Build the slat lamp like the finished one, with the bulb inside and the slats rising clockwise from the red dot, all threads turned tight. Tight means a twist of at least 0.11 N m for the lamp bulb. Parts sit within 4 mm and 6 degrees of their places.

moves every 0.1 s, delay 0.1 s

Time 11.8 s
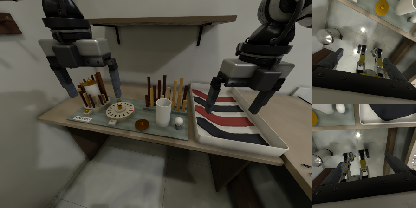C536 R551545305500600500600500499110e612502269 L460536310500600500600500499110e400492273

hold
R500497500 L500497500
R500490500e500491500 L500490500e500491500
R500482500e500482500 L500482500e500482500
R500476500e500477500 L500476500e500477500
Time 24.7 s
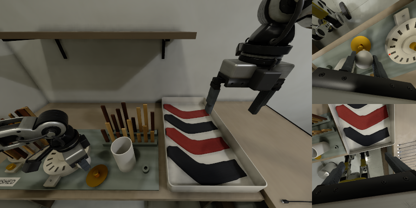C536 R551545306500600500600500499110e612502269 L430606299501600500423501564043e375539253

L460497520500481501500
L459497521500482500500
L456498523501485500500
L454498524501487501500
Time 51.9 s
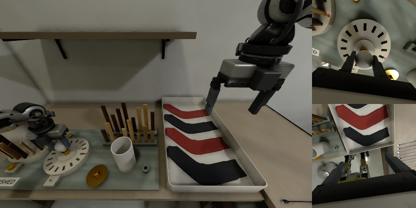C536 R551545306500600500600500499110e612502269 L390613319500600500598500521044e374539251

L500500500500500500512
hold
hold
hold
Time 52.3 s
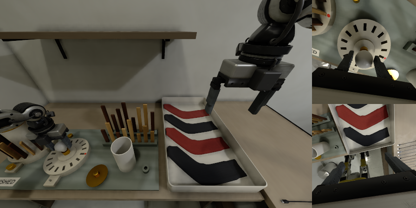C536 R551545306500600500600500499110e612502269 L390613319500600500598500521055e374539251

L500498500
L500488500
L500477501
L499472504501498500500
L497474508502496500484
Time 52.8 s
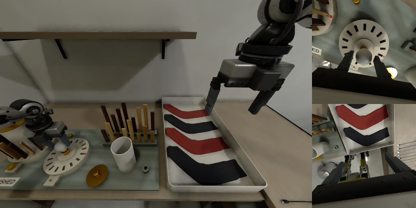C536 R551545306500600500600500499110e612502269 L390608319500600500598500521055e374538250

L495483514503494501500
L493493519504491501500e502497509
L491500521505488502500
L489503522506486502500
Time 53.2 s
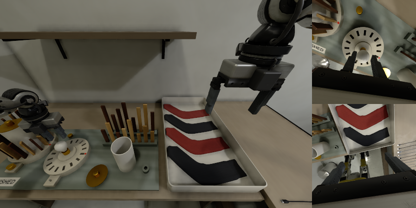C536 R551545306500600500600500499110e612502269 L388600325499600504596500529039e374537252

L487508522506484503500
L486511522507483503500
L486514521507483504500
L485515520507483505500
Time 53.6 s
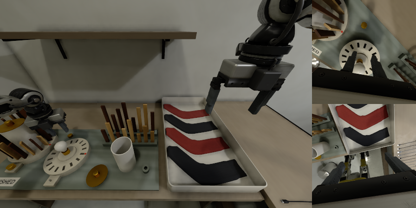C536 R551545306500600500600500499110e612502269 L383603334493599512586500550039e376538257

L485517519507484505500
L486517518506484505500
L487516516505485505500
L488515515504487505500
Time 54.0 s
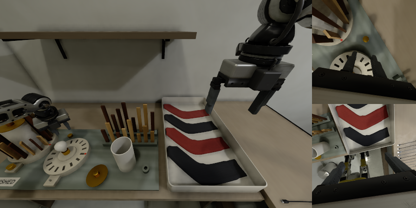C536 R551545306500600500600500499110e612502269 L376610342482597518572500570039e379541262

L486517515504489504500
L486521516503491503500
L489521512502494502500
L494518507
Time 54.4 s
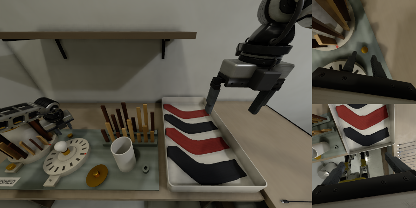C536 R551545306500600500600500499110e612502269 L370618349474595519559500581039e383545269

L497510503
L499503501500500501500
hold
hold
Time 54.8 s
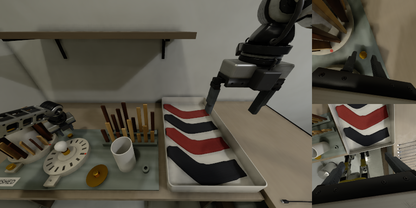C536 R551545306500600500600500499110e612502269 L369623351472594519557500582039e385547272

L500510500
L500520499
L500523499
L500518500
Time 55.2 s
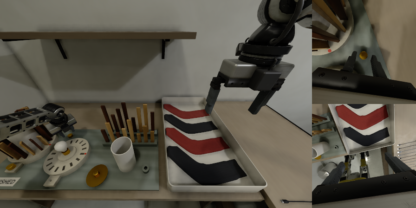C536 R551545306500600500600500499110e612502269 L369627350472594519557500582039e386549273

L501510500
hold
L500500500
L500500500500500500460
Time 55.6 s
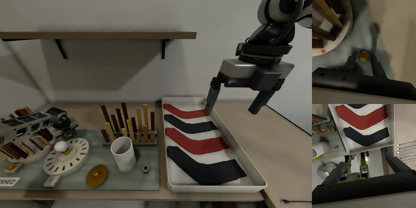C536 R551545306500600500600500499110e612502269 L369632350472594519557500582039e387551274

hold
L500500500
hold
L500498499
L501487498500501500500
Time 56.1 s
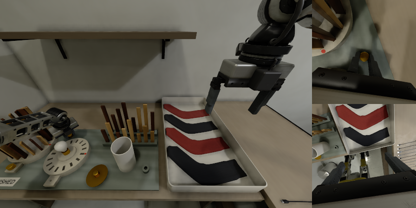C536 R551545306500600500600500499110e612502269 L369632350472594519557500582024e387551274

L501475497500503500500
L503470493500507500500
L505472488500510499500
L504477484500512499500
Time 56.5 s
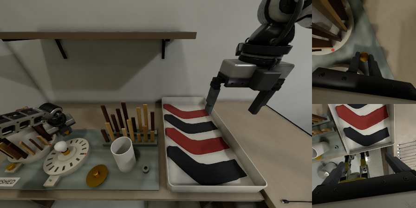C536 R551545306500600500600500499110e612502269 L370622348473594522563500578024e383547269

L502482481500514500500
L501487476500517500500
L499491470500519500500
L499496465500519500500
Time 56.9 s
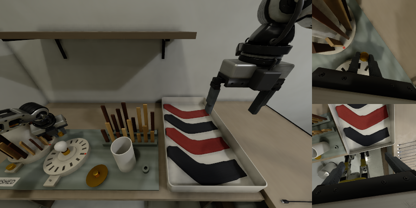C536 R551545306500600500600500499110e612502269 L371615339479594527578500562024e377542257

L501499463499519500500
L505502461499519500500
L509503460500519500500
L513505459500519499500
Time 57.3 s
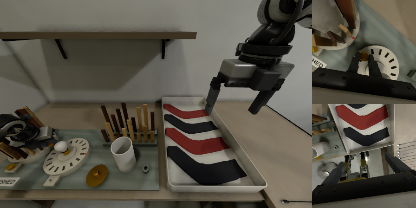C536 R551545306500600500600500499110e612502269 L372614323487594532593500537024e372537241

L517506459499518499500
L522508457499517500500e500489468
L526509457500516500500e502490467
L526510461500513500500
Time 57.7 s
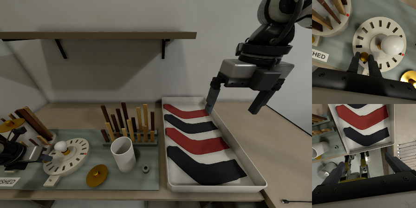C536 R551545306500600500600500499110e612502269 L381617305496594534599500512024e371531226

L523511466500509500500
L517512476500505499500
L510512485
L504508493499500500500
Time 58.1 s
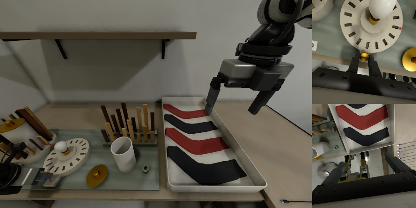C536 R551545306500600500600500499110e612502269 L389622292500594535600500500024e373528217

hold
hold
hold
L500503501
L500506501
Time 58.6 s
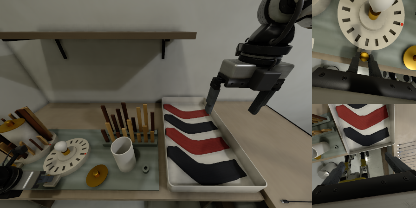C536 R551545306500600500600500499110e612502269 L390623291500594534600500500024e373528218

L500508501
L500508500
hold
hold
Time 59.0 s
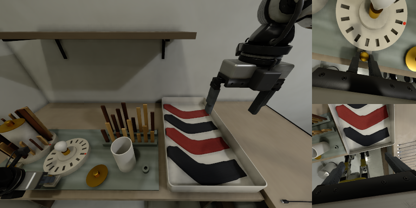C536 R551545306500600500600500499110e612502269 L390626292500594534600500500024e372529220

L500500501
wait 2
L500503501
L500506501
L500508502
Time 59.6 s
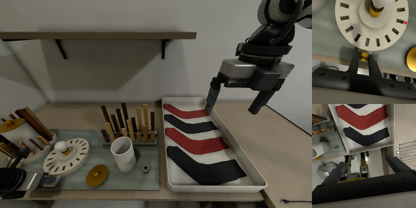C536 R551545306500600500600500499110e612502269 L390627292500594534600500500024e372529220

L500511502
L500512502
hold
hold
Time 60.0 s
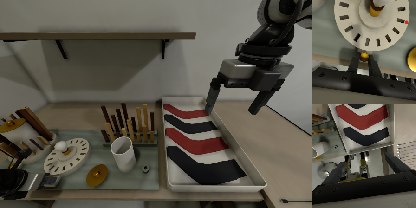C536 R551545306500600500600500499110e612502269 L390628292500594535600500500024e372530222

L499503501
L500499500
L500498500
L500497500
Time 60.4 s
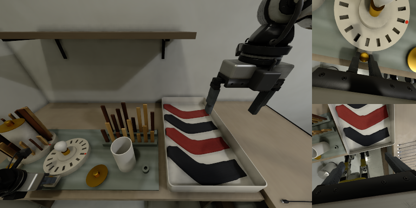C536 R551545305500600500600500499110e612502269 L390628291500594534600500500024e372529221

hold
hold
L500499500
L500500500500500500512
hold
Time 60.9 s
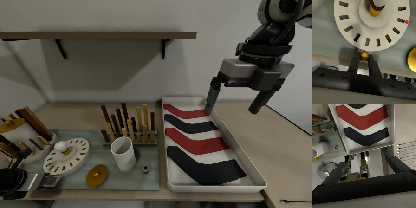C536 R551545306500600500600500499110e612502269 L390628292500594534600500500024e372529221

L500500500500500500500
hold
L500499499
L500490496
L502479495500499500500
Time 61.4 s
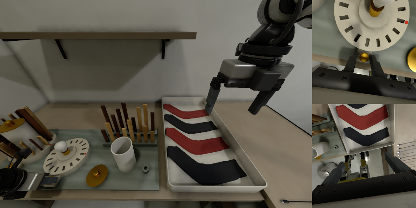C536 R551545306500600500600500499110e612502269 L390628292500594534600500500036e372529221

L509473501499495500500
L516473511498490500500
L522474518497488500500
L524474521497487499486
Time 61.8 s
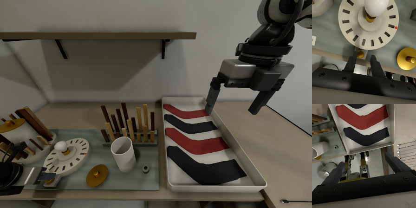C536 R551545306500600500600500499110e612502269 L394617293497594533600500508036e373528217

L524475522497485499500
L524477522496483499500
L524478521496482499500
L523479521496481499500
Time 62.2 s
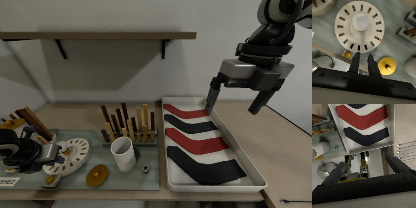C536 R551545306500600500600500499110e612502269 L404607302492596527596500529022e371532229

L523479520496481498500
L523479520496481498500
L523479521497482498500
L524479521497482497500e512500541
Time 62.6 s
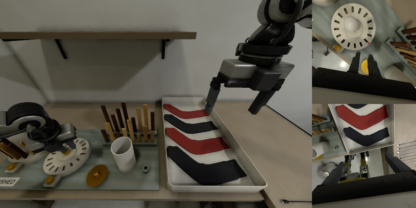C536 R551545306500600500600500499110e612502269 L413597310488598518584500554022e373537246

L524480521497482497500
L524480521497481497500
L525481521497481497500
L524481521498482497500
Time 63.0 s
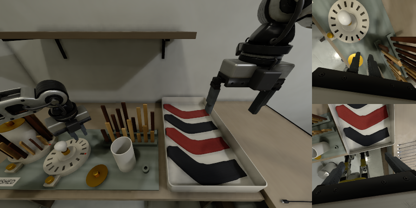C536 R551545306500600500600500499110e612502269 L424588319488599510566500575022e379536263

L524481521498482497500
L524482521498482496500
L525483522499482496500
L525484522499482496500
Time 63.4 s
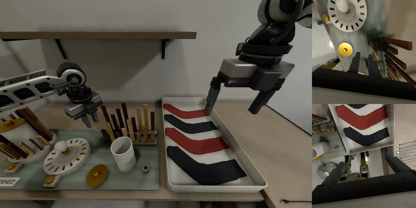C536 R551545306500600500600500499110e612502269 L434580329491600504544500590022e387535277

L525486522499482496500
L525487523499483496500
L528489527500485497500
L531489530500487497500
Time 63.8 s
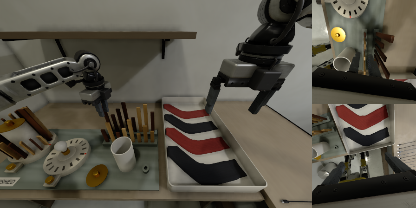C536 R551545306500600500600500499110e612502269 L445574338496600500518500598022e397533288

L530492530500489498500
L525495527500491498500
L517499523501495499500
L510500518
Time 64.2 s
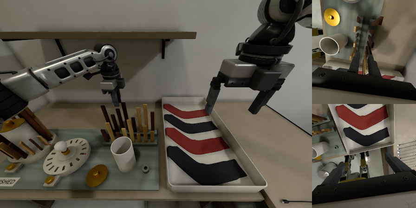C536 R551545306500600500600500499110e612502269 L457571351500600499501501600022e411531297

L504501510
hold
hold
hold
